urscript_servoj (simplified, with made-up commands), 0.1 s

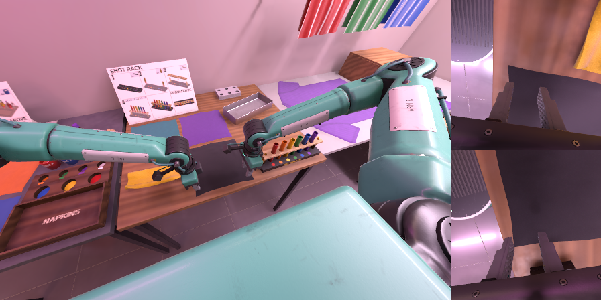R joints 102 54 -124 130 -100 65 -10, 415 -231 876, -1 4 -100, 100 -5 -1, 34. L joints 95 17 -113 116 -96 62 6, 430 -15 876, -1 -11 -99, 100 -5 0, 34. Torso joints 633. Base. Camera 127 -29 1419, 60 -22 -77, -35 -94 0
right: servoj([1.7845, 0.9356, -2.1701, 2.2770, -1.7420, 1.1322, -0.1830])
right: rq_move(176)
left: servoj([1.6651, 0.3046, -1.9729, 2.0207, -1.6700, 1.0853, 0.0974])
left: rq_move(177)
set_torso([0.633])
set_base([0.000, 0.000, 0.0000])

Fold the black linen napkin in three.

right: servoj([1.7682, 0.9466, -2.1726, 2.2740, -1.7576, 1.1358, -0.1905])
left: servoj([1.6523, 0.2836, -1.9786, 2.0101, -1.6873, 1.0809, 0.1151])
set_base([0.000, 0.000, -0.0003])
